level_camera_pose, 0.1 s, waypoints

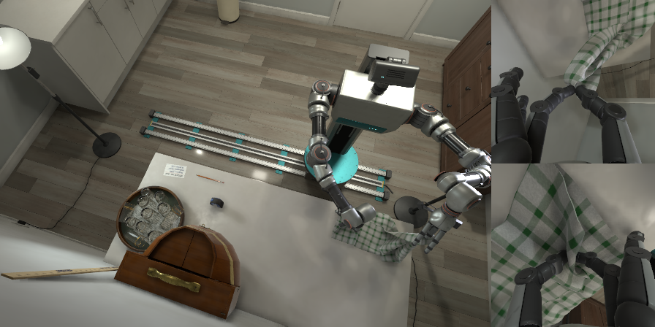R 511 1473 288, 1 100 -1, -43 1 90, 0, tips 0 -13 143, 23 84 143, 0 4 140, -23 88 140. L 693 1131 175, -13 91 -40, 66 38 65, 0, tips 0 12 146, 23 -78 145, 0 -4 148, -23 -78 145. Base. Camera 2272, -3 92 40, 100 3 0
R628868322501600499457501590000t500500500i500500500m500500500r500500500 L673783294487591460566538565000t500500500i500500500m500500500r500500500 B500500500

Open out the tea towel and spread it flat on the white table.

R627868323t500522488i500505496m500475485r500501499 Lt500483492m500522488r500500499
